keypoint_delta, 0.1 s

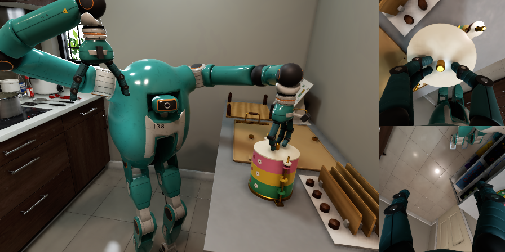R -256 163 672, 0 100 0, 83 0 56, 126, tips 0 -75 146, 12 74 147, -12 74 147. L 311 335 719, 2 100 4, -75 4 -66, 36, tips 0 27 145, 12 -26 146, -12 -26 146. Base. Camera 519, 1 36 93, 100 -3 0

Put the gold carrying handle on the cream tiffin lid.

R500500500 L500496500497500497503500503t500501500i500499500m500500500 B500500500
